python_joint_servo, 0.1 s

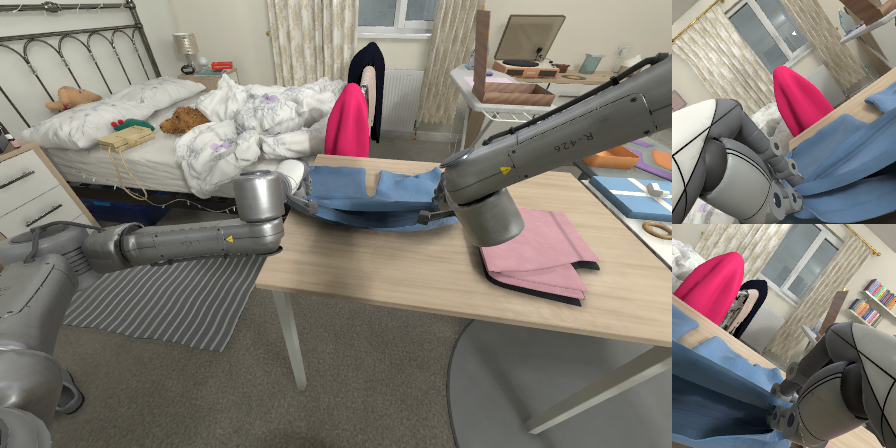R joints 121 48 -124 118 -151 62 -53, 677 -145 885, 50 0 -87, 87 0 50, 0, tips 18 45 133, 26 54 136, 7 55 134, -11 51 132. L joints 52 57 -58 127 9 -78 81, 676 186 882, 49 0 -87, -87 0 -49, 0, tips 16 -38 135, 26 -55 136, 4 -55 137, -11 -51 132. Torso joints 549. Base. Camera 139 15 1257, 75 13 -65, 16 -99 0
right.servo_j([2.109, 0.844, -2.170, 2.060, -2.635, 1.074, -0.918])
right.gripper.move(0.000)
right.move_thumb(0.018, 0.045, 0.133)
right.move_index(0.026, 0.054, 0.136)
right.move_middle(0.007, 0.055, 0.134)
right.move_ring(-0.011, 0.051, 0.132)
left.servo_j([0.904, 0.996, -1.017, 2.210, 0.148, -1.363, 1.413])
left.gripper.move(0.000)
left.move_thumb(0.016, -0.038, 0.135)
left.move_index(0.026, -0.055, 0.136)
left.move_middle(0.004, -0.055, 0.137)
left.move_ring(-0.011, -0.051, 0.132)
torso.move(0.549)
base.move(0.000, 0.000, 0.000)

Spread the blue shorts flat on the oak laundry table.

right.servo_j([2.096, 0.838, -2.173, 2.100, -2.596, 1.074, -0.919])
right.move_thumb(0.021, 0.077, 0.116)
right.move_index(0.019, 0.033, 0.125)
right.move_middle(0.006, 0.046, 0.129)
right.move_ring(-0.011, 0.052, 0.132)
left.servo_j([0.887, 1.009, -1.043, 2.264, 0.179, -1.416, 1.432])
left.move_thumb(0.021, -0.076, 0.116)
left.move_index(0.019, -0.032, 0.124)
left.move_middle(0.006, -0.040, 0.129)
left.move_ring(-0.011, -0.052, 0.131)
